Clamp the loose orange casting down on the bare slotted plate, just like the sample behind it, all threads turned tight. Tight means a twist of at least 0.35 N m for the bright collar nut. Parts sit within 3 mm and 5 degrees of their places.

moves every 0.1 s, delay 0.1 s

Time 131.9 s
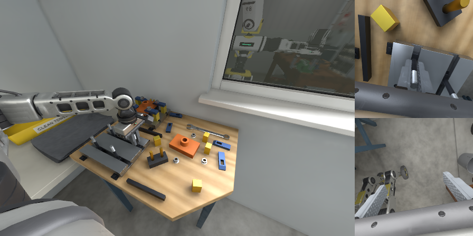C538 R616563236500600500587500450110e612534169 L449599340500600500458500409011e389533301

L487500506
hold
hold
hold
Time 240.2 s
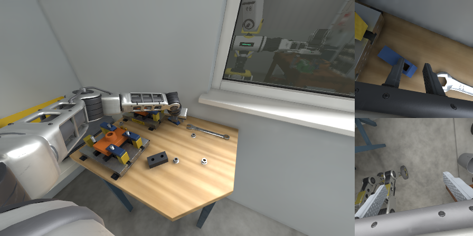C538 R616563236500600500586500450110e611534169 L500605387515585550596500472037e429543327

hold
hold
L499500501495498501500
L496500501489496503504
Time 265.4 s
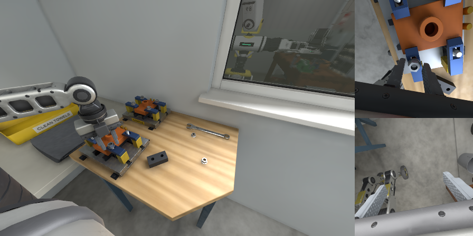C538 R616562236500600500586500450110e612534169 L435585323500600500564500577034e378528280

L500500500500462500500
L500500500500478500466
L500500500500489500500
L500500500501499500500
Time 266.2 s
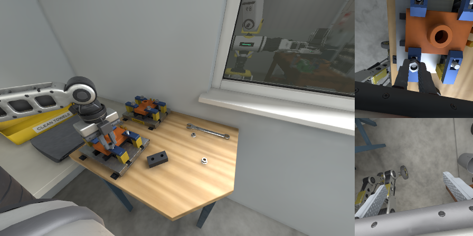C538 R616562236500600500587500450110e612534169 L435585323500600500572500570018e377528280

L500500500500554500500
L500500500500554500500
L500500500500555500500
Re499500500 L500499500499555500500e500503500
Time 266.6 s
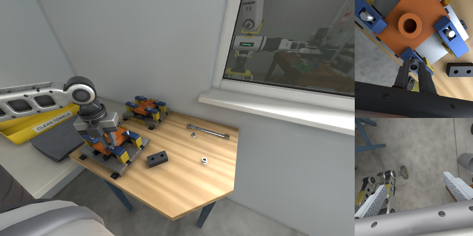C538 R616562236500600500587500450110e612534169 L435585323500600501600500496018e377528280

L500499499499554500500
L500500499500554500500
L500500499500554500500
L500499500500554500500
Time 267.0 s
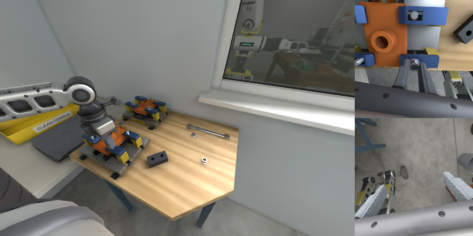C538 R616562236500600500587500450110e612534169 L435585323501600500567500425018e377528280

L500499500500554501500
L500499500500555501500
L500499500500555500500e499502501
L500499500500554500500
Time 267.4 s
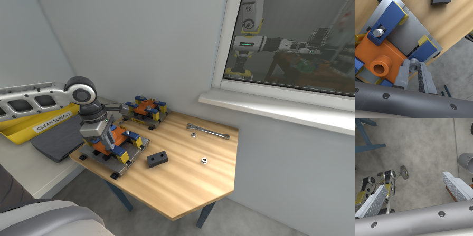C538 R616562236500600500586500450110e612534169 L435585323500600500492500400018e377528280

L500499500500554500500
L500499500500554500500
L500499500500554500500
L500499500500554500500
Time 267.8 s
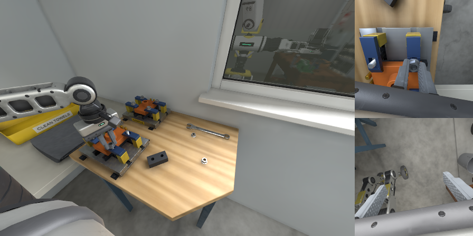C538 R616562236500600500587500450110e612534169 L435585323500600500423500436018e378528280

L500499500500554500500e499502500
L500499500500555500500
L500499500500555500500
L500499500501554500500
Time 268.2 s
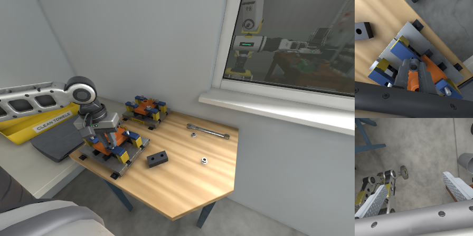C538 R616562236500600500586500450110e612534169 L435585323500600500401500512018e378528280

L500499500501554500500
L500499500500551500500
Re499500500 L500499500500532500500e500503500
hold
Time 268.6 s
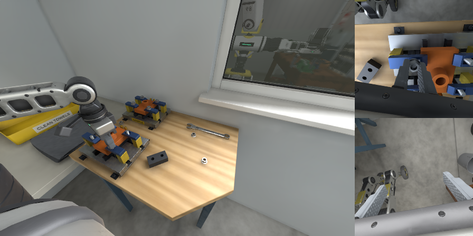C538 R616562236500600500586500450110e612535169 L435585323500600500430500571018e377528280

L500499500500502500500
hold
hold
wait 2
L500499500500493500516
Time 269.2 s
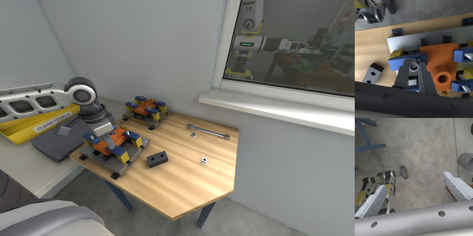C538 R616562236500600500586500450110e612535169 L435585323500600500431500572018e378529280

L500499500500484500500
L500500499500468500500
L500501500500453500500
L500500500500445500500
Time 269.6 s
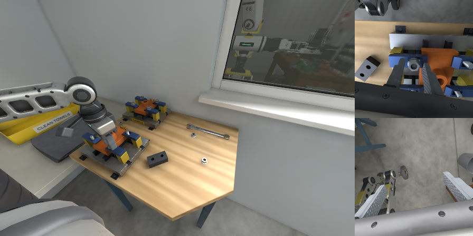C538 R616562236500600500587500450110e612535169 L435585323500600500410500544034e377529280

L500500500500444500500
L500500500500444500500
L500500500500444500500e500503501
Re500497500 L500500500500444500500
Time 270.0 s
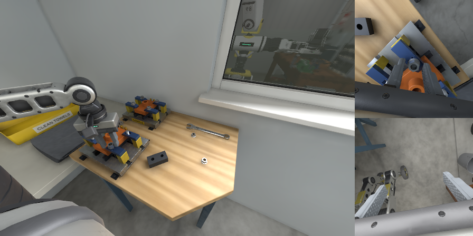C538 R616562236500600500587500450110e612535169 L435585323500600500407500464034e377528280

L500500500500444500500
L500500500500444500500
L500500500499444500500
L500500500499444500500e499503502
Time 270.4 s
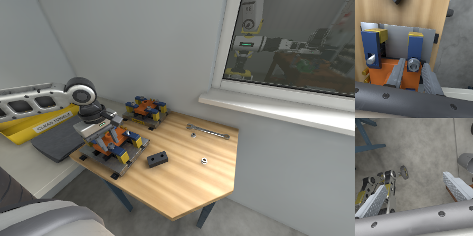C538 R616562236500600500587500450110e612534169 L435585323500600500464500407034e377528280

L500500500500444500500
L500500500500444500500
L500500499500444500500
L500500500500444500500
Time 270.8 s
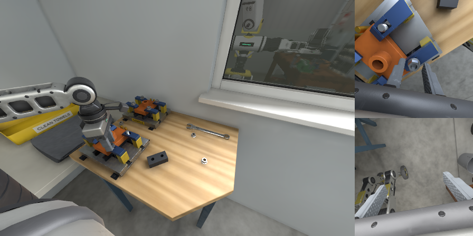C538 R616562236500600500587500450110e612534169 L435585323500600500545500411034e377528280

L500500500500444500500
L500500500500444500500e499503502
L500500500500444500500
L500500500500444500500
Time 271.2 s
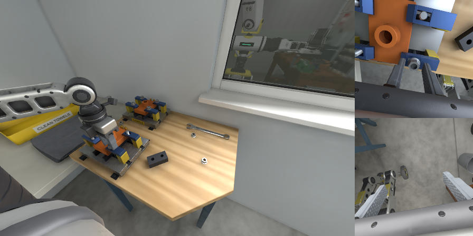C538 R616562236500600500587500450110e612534169 L435585323500600500596500473034e377529280

L500500500500444500500
L500500500500444500500
L500500500500444500500
L500500500500444499500
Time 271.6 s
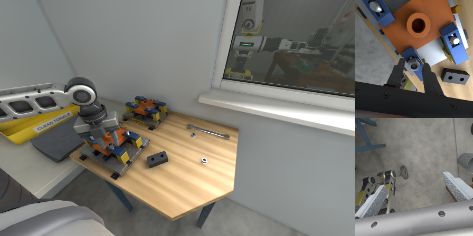C538 R616562236500600500587500450110e612534169 L435585323500600500585500553034e377528280

L500500500500447499500e500502501
L500500500500462500500
L500501500500479500466
L500501500500490500500
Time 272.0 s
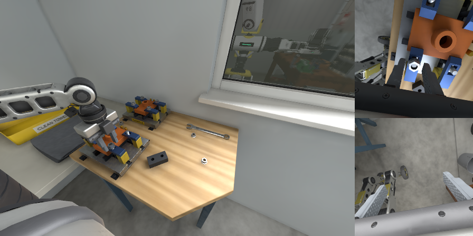C538 R616562236500600500586500450110e612534169 L435586323500600500535500594033e377529280

L500500500500498500500
L500500500500520500500
L500500500500542500500
L500500500500552500500
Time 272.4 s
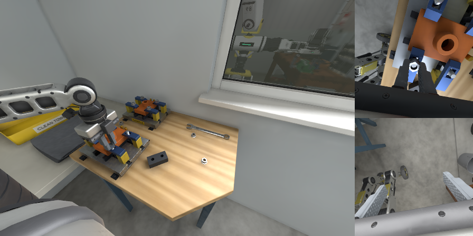C538 R616562236500600500587500450110e612534169 L435586323500600500549500587018e377529280

L500500500500554500500
L500500500500554500500e499503501
L500500500500554500500
L500500500500555500500
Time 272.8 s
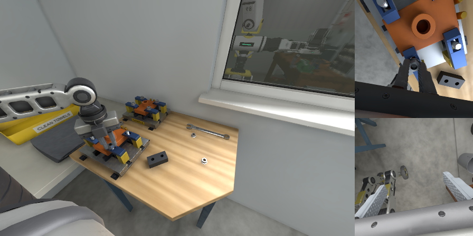C538 R616562236500600500587500450110e612534169 L435586323500600500596500526018e377529280

L500500500500555500500
L501500500500554500500
L501500500500554500500
L500499500500554500500
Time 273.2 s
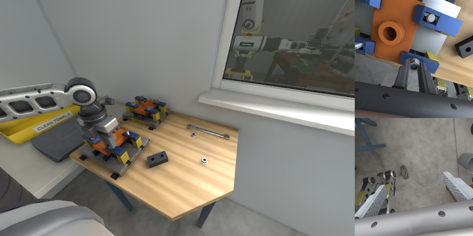C538 R616562236500600500586500450110e612534169 L435586323500600500586500449018e378528280

L500499500500554500500e499503500
L500500500500554500500
L500500500500554500500
L500499500500554500500
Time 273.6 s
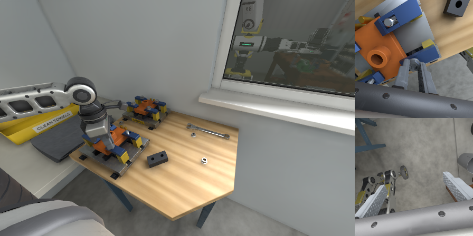C538 R616562236500600500587500450110e612534169 L435585323500600500522500403018e377528280

L500499500500554500500
L500499500500554500500
L500500500500554500500
L500499500500554500500e499502501
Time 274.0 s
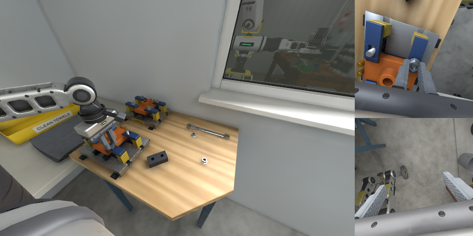C538 R616562236500600500587500450110e612534169 L435585323500600500446500416018e377528280

L500499500500555500500
L500499500500555500500
L500499499500554500500
L500499499500554500500
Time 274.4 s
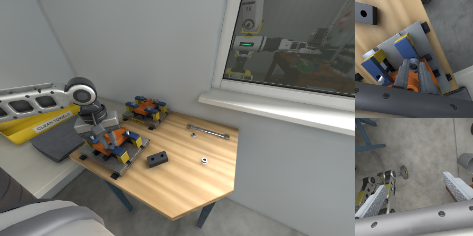C538 R616562236500600500587500450110e612534169 L435585323500600500402500482018e377528280

L500499500500554500500
L500499500500554500500e499503501
L500499500500551500500
L500499500500532500500
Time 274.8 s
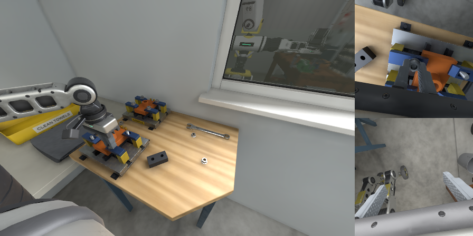C538 R616562236500600500586500450110e612534169 L435585323500600500418500557018e377529280

hold
L500499500501502500500
hold
L500499500500500500500
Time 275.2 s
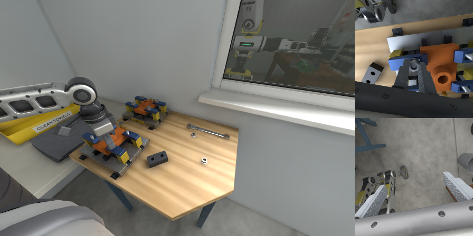C538 R616562236500600500586500450110e612534169 L435585323500600500431500572018e377528280

L500499500500499500516
L500499500500493500500
L500500499500484500500
L500501500500468500500
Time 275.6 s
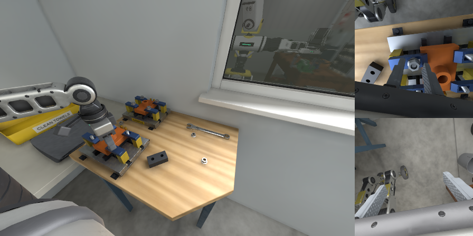C538 R616562236500600500587500450110e612534169 L435585323500600500426500567034e377528280

L500501500500453500500
L500500500500446500500
L500500500500444500500
L500500500500444500500e500502501
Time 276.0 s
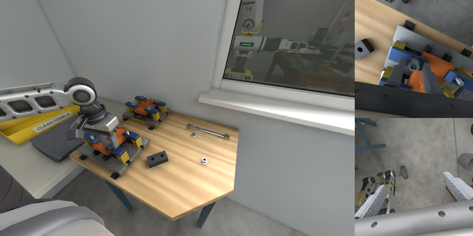C538 R616562236500600500587500450110e612534169 L435585323500600500400500504034e377528280

L500500500500444500500
L500500500500444500500
L500500500499444500500
L500500500499444500500
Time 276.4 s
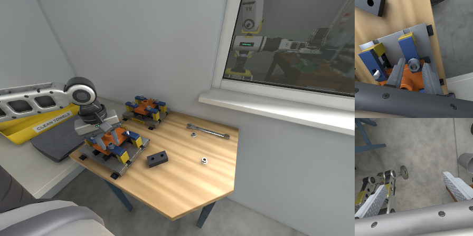C538 R616562236500600500586500450110e612534169 L435585323500600500430500429034e377528280

L500500500500444500500e499502501
L500500500500444500500
L500500500500444500500
L500500500500444500500
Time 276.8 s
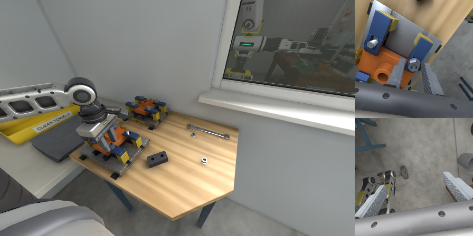C538 R616562236500600500587500450110e612534169 L435585323500600500505500400034e377528280

L500500500500444500500
L500500500500444500500
L500500500500444500500e499503501
L500500500500444500500
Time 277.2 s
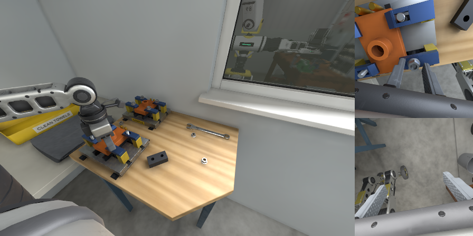C538 R616562236500600500587500450110e612534169 L435586323500600500578500437034e377528280

L500500500500444500500
L500500500500444500500
L500500500500444500500
L500500500500444499500
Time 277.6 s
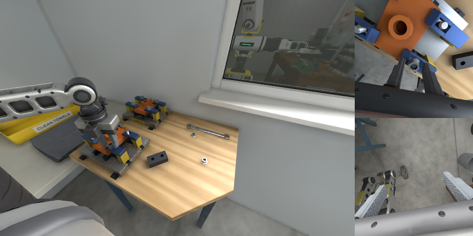C538 R616562236500600500586500450110e612534169 L435585323500600500599500515034e378528280

L500500500500444499500e499502500
L500500500500444500500
L500500500500447500500
L500500500500462500500
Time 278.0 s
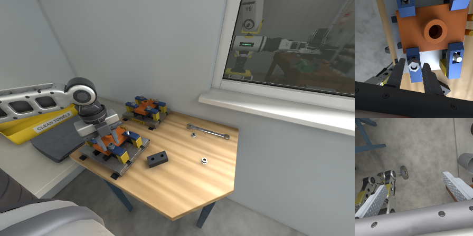C538 R616562236500600500587500450110e612534169 L435586323500600500556500583034e377529280

L500500500500478500466
L500501500500490500500
L500500500500499500500
L500500500500520500500
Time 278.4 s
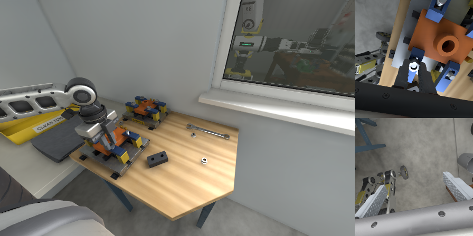C538 R616562236500600500587500450110e612534169 L435586323500600500529500596018e377528280

L500500500500542500500
L500500500500553500500
L500500500500554500500e499503500
L500500500500554500500
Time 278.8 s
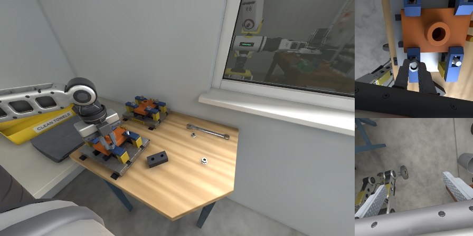C538 R616562236500600500586500450110e612534169 L435586323500600500578500562018e377528280

L500500500500554500500
L500500500500554500500
L500500500500554500500
L500500500500555500500
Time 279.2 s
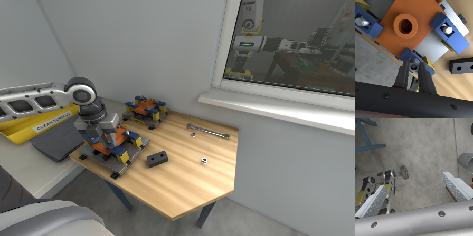C538 R616562236500600500586500450110e612534169 L435585323500600500599500487018e377528280

L500500500500555500500
L500500500500554500500e499502501
L500500500500554500500
L500500500500554500500
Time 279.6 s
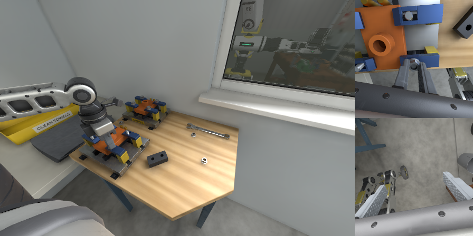C538 R616562236500600500586500450110e612534169 L435586323500600500559500419018e377528280

L500500499500554500500
L500500499500554500500
L500500500500555500500e499502501
L500500500500555500500
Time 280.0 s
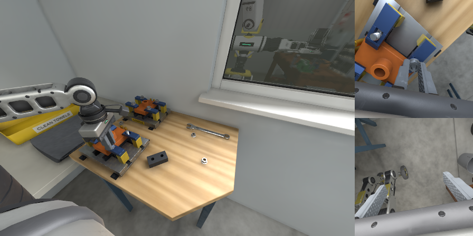C538 R616562236500600500587500450110e612534169 L435586323500600500483500401018e377528280

L500500500500554500500
L500500500500554500500
L500500500500554500500
L500499500500554500500
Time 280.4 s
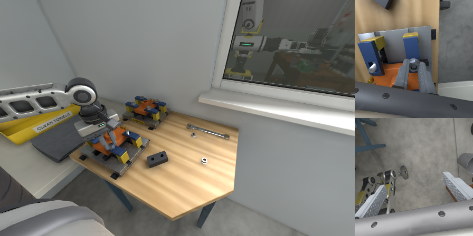C538 R616562236500600500587500450110e612534169 L435586323500600500417500444018e378528280

L500499500500554500500e499502500
L500500500500554500500
L500500500501555500500
L500499500500555500500
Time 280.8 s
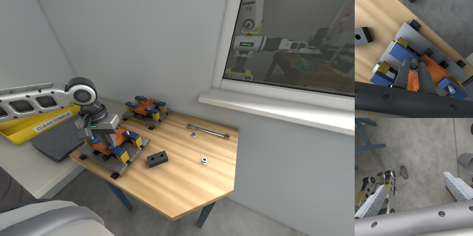C538 R616562236500600500587500450110e612534169 L435586323500600500402500521018e378528280

L500499500500550500500
L500500500500532500500
hold
hold
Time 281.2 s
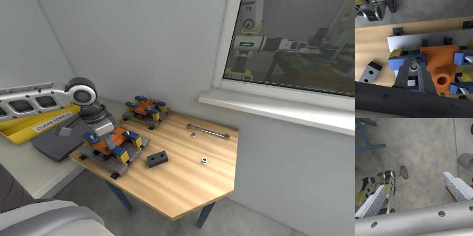C538 R616562236500600500586500450110e612534169 L435586323500600500431500572018e378528280

hold
L500500500500493500516
L500500500500484500500
Re499500500 L500500500500468500500e500503499
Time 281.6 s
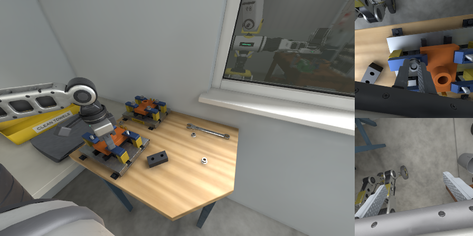C538 R616562236500600500587500450110e612534169 L435586323500600500426500567034e378528280

L500500500500453500500
L500500500500446500500
L500500499500444500500
L500500500500444500500
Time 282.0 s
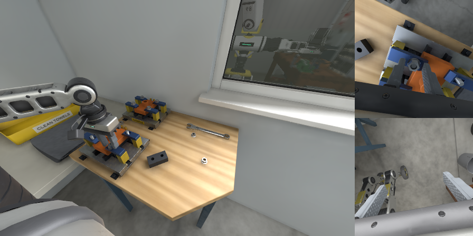C538 R616562236500600500587500450110e612534169 L435586323500600500400500504034e377528280

L500500500500444500500
L500500500500444500500e499502500
L500500500500444500500
L500500500500444500500
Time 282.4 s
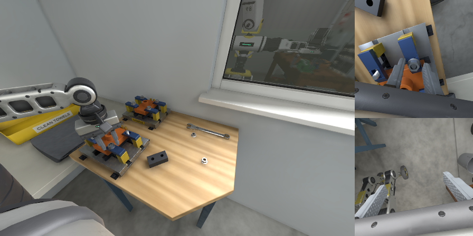C538 R616562236500600500587500450110e612534169 L435585323500600500430500429034e377528280

L500500500500444500500
L500500500500444500500
L500500500500444500500e500502501
L500500500500444500500
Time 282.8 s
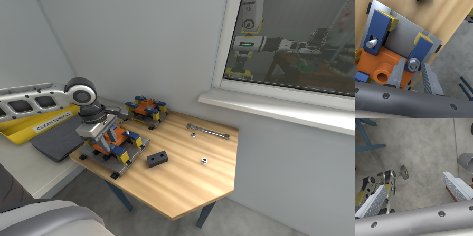C538 R616562236500600500586500450110e612534169 L435585323500600500505500400034e377528280

L500500500500444500500
L500500500500444500500
L500500500500444500500
L500500500500444500500
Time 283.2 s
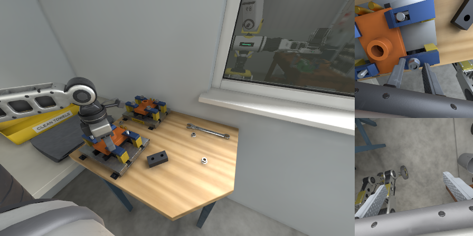C538 R616561236500600500587500450110e612534169 L435585323500600500577500437034e377528280

L500500500500444500500e499503501
L500500500500444500500
L500500500500444499500
L500500500500444499500
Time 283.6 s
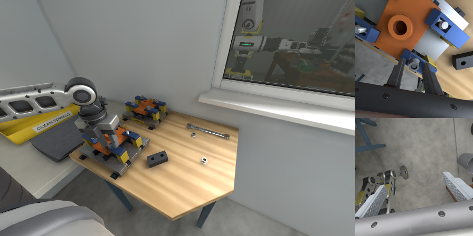C538 R616561236500600500587500450110e612534169 L435585323500600500599500515034e377528280

L500500500500444500500
L500500500500444500500
L500500500500447500500
Re499500500 L500500500500462500500e500503501
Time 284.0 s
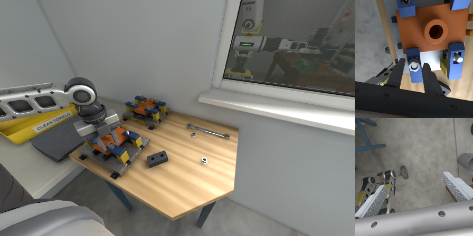C538 R616562236500600500587500450110e612534169 L435585323500600500556500583034e377527280

L500501500500478500466
L501500500500489500500
L500501500500499500500
L500501500500521500500
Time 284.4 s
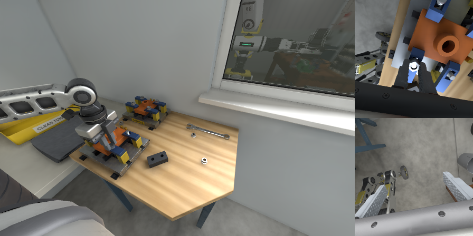C538 R616562236500600500586500450110e612535169 L435586323500600500529500596018e377529280

L500501500500542500500
L500501500500553500500
L500501500500555500500
L500501500500555500500
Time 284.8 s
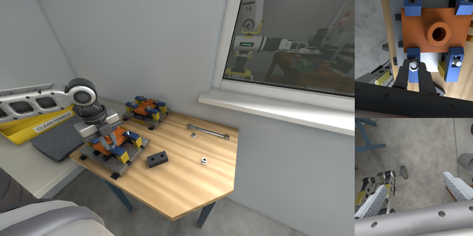C538 R616562236500600500586500450110e612535169 L435586323500600500578500562018e377528280

L499500500500555500500e499503501
L499500500500555500500
L500500500500554500500
L500500500500554501500
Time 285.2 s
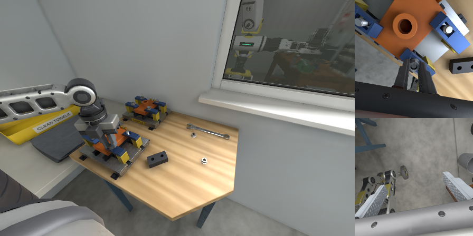C538 R616562236500600500587500450110e612535169 L435586323501600500599499486018e377529280

L500500500500554501500
L500500500500554500500
L500500500500554500500
L500500500500554500500e499503501
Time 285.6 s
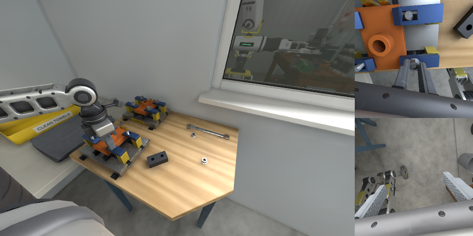C538 R616562236500600500587500450110e612535169 L435586323500600500559500419018e378528280

L500500500500555500500
L500500500500555500500
L500500500500554500500
L500500500500554500500
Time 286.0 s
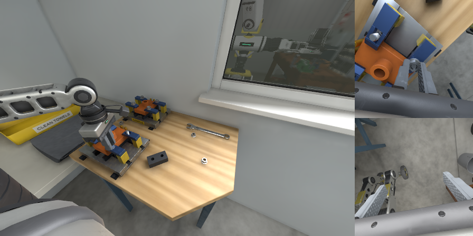C538 R616562236500600500586500450110e612534169 L435586323500600500482500402018e378528280

L500500500500554500500
L500500500500554500500
L500500500500554500500e499502499
Re500498500 L500500500500555500500
